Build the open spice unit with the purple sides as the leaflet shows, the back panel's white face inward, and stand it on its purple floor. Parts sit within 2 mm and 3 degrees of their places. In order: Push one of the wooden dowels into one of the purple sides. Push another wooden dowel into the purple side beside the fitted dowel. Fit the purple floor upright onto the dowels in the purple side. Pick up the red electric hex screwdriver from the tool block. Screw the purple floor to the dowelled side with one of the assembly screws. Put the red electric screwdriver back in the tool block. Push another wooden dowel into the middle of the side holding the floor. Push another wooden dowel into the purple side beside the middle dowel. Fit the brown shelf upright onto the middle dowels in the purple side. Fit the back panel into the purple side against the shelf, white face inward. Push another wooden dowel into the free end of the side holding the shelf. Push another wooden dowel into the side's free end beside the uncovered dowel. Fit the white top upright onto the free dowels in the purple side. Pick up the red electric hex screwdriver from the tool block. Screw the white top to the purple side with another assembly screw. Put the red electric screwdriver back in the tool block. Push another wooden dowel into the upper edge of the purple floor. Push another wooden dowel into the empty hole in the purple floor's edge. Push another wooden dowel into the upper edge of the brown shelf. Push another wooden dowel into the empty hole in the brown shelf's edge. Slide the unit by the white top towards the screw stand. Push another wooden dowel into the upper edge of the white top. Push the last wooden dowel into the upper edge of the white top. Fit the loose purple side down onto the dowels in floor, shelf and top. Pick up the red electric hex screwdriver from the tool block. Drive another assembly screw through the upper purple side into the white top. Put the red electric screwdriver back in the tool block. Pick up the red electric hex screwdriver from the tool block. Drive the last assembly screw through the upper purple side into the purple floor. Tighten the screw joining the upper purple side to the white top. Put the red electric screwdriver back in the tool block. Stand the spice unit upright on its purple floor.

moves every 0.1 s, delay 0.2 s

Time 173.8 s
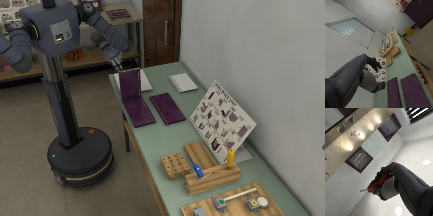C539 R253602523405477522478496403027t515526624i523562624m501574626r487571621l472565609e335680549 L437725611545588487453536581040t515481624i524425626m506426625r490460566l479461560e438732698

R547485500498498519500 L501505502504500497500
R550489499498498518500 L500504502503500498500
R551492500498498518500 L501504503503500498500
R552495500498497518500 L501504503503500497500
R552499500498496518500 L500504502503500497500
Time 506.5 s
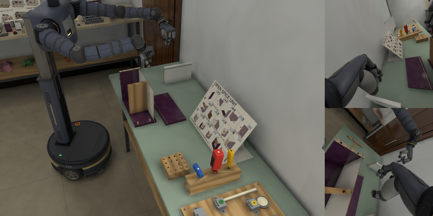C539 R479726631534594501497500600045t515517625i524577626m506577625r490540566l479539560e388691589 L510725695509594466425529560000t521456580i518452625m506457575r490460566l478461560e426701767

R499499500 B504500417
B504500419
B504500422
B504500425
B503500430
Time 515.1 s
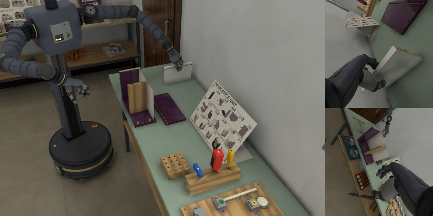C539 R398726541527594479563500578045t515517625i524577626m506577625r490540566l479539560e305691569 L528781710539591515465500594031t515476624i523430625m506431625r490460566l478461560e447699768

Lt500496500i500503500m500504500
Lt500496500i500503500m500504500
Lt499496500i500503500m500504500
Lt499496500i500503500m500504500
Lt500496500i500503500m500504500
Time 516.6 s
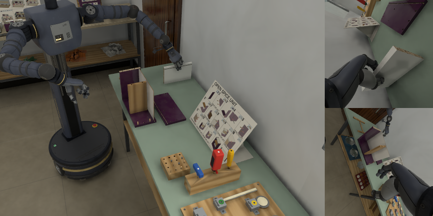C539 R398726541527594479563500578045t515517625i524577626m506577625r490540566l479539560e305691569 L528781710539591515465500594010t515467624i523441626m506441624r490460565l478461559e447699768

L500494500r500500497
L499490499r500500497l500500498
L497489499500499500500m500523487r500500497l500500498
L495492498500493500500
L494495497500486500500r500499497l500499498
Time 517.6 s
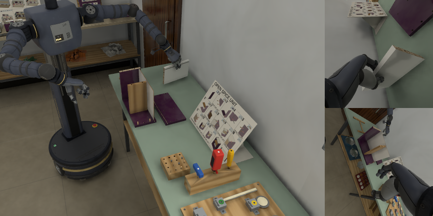C539 R398726541527594479563500578045t515517625i524577626m506577625r490540566l479539560e305691569 L525777708533591525442499581009t515465624i524442626m505441624r491459557l479459552e446697769

L493499495500482500500t507454471r500498499
L493498495500482500500e505504490
L493498495500483500500
L493498496500483500500
L493499496500482500500
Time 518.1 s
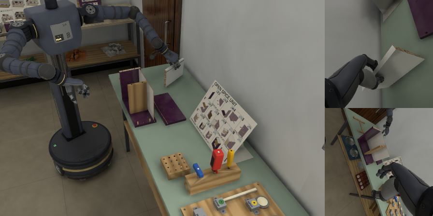C539 R398725542527594479563500578045t515517625i524577626m506577625r490540566l479539560e305691569 L522777706524591534418500558009t515466624i524442626m505441624r490457556l478458551e448700765

L494498496500482500500
L496498497501483500500
L498499498501483500500
L499499499500483500500
L500499499500483500500
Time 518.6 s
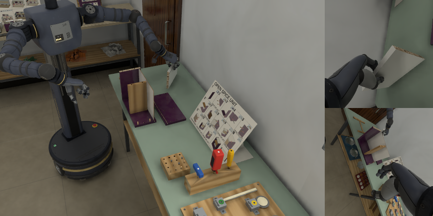C539 R398726541527594479563500578045t515517625i524577626m506577625r490540566l479539560e305691569 L519777705512591541404500528009t515466624i524442626m505441624r490457556l478458551e450704759

L501499500500483500500
L501499500500482500500
L501499500500483500500
L500503499501490500500
L500506500
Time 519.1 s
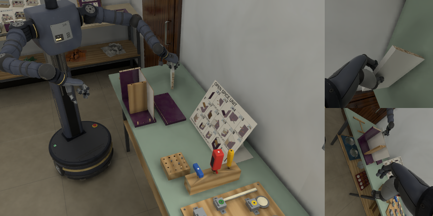C539 R398726541527594479563500578045t515517625i524577626m506577625r490540566l479539560e305691569 L519777705498591542400500496009t515466624i524442626m505441624r490457556l478458551e452709750

L499507501
L499506500
L499504500
hold
L500500500
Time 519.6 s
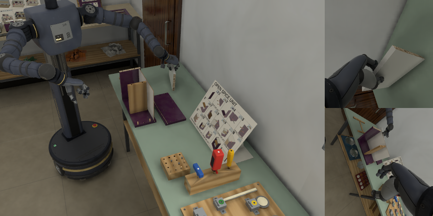C539 R398725542527594479563500578045t515517625i524577626m506577625r490540566l479539560e305691569 L519780704495590542400500490009t515466624i524442626m505441624r490457556l478458551e453712746

hold
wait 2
Lt503474489i497514494m500513494
Lt501500500i500501500m500501500
Lt500501500i500499500m500499500
Lt500502500i500497500m499497500
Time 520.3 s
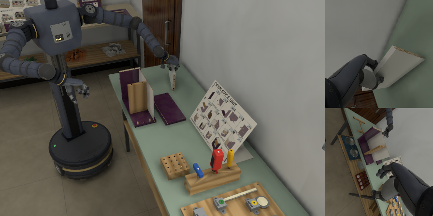C539 R398726541527594479563500578045t515517625i524577626m506577625r490540566l479539560e305691569 L519781704496590542400500490010t515466624i524441626m506441624r490457556l478458551e453712746

Lt500502500i500496500m500496500
Lt500507499i500492499m500491500r500501502l500501501
Lt500515500i500485500m500484501r500503503l501502505
Li500486500m501487501r500501505l500501504
Lt500508500i500491500r500501503l501502504
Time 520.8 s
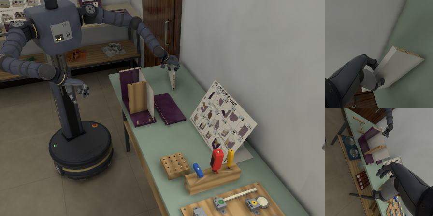C539 R398726541527594479563500578045t515517625i524577626m506577625r490540566l479539560e305691569 L519781704496590542400500490024t515473624i524435625m505434625r490458557l478459551e453712746

Lm501498500r500499505l500501504
Lr500501505l501501504
Lr500501505
L500494497r500500502
L500482492499500500500r500500501l500500501e504492497
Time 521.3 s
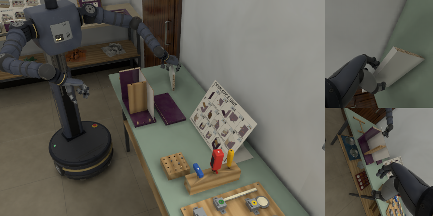C539 R398726541527594479563500578045t515517625i524577626m506577625r490540566l479539560e305691569 L519781705496590542400500490045t515483624i524423625m506423626r490459564l479461558e453712746

L500474489498500500500
L500471491495500499500
L499478499491500499500
L499488511486500499500
L499496519482500499500
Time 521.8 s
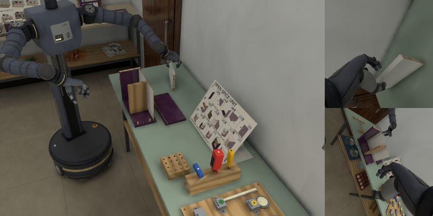C539 R398726541527594479563500578045t515517625i524577626m506577625r490540566l479539560e305691569 L519770700497593537400500490045t515483624i524423625m506423626r490460566l479461560e454709747

L498498521481500499500
L498498520481500498500
L498499519481500498500
L497499518481500499500
L497499519481500499500
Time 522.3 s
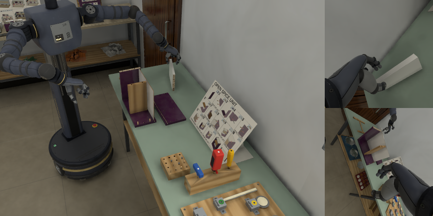C539 R398725542527594479563500578045t515517625i524577626m506577625r490540566l479539560e305691569 L518768709500600506400500490045t515483624i524423625m506423626r490460566l479461560e448699765

L498500520481500499500
L498500520482500499500
L498500519482500498500
L498500518481500498500
L498500518481500498500
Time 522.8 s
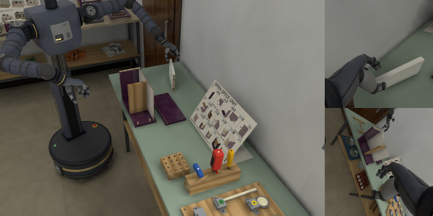C539 R398725542527594479563500578045t515517625i524577626m506577625r490540566l479539560e305691569 L517768718503596472400500490045t515483624i524423625m506423626r490460566l479461560e440686778

L499500519481500498500
L498500518482500499500
L497501516484500500500
L498502514485500499500
L498502515485500499500e494512507
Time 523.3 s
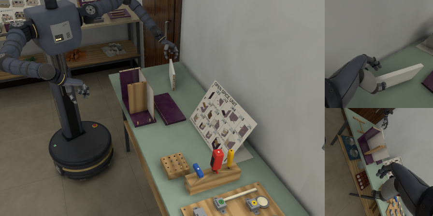C539 R398726541527594479563500578045t515517625i524577626m506577625r490540566l479539560e305691569 L516768726506581442400500490045t515483624i524423625m506423626r490460566l479461560e435681783

L497502516483500499500e499506502
L497503518482500498500
L498502518481500498500
L499502518481500498500
L498504517482500499500
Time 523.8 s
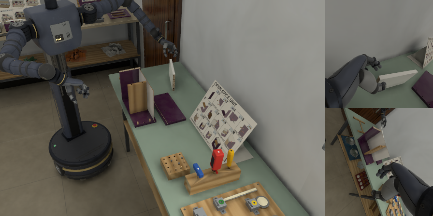C539 R398725541527594479563500578045t515517625i524577626m506577625r490540566l479539560e305691569 L515768734508559420400500490045t515483624i524423625m506423626r490460566l479461560e432686786

L499511512485500499500
L500521505488500499500
L500527498493500499500e520529471
L500530493e512529478
L499531493e506528483
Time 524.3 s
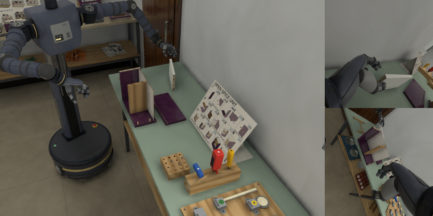C539 R398725542527594479563500578045t515517625i524577626m506577625r490540566l479539560e305691569 L514773740509535407400500491045t515483624i524423625m506423626r490460566l479461560e441693776

L500529492e503529485
L499519495
L500508498
hold
hold
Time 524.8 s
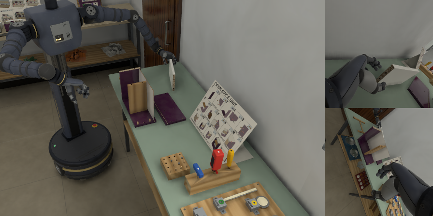C539 R398726542527594479563500578045t515517625i524577626m506577625r490540566l479539560e305691569 L514787737509534406400500491045t515483624i524423625m506423626r490460566l479461560e445708767

L499499500
hold
hold
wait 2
L502501491
L504503483500501500500
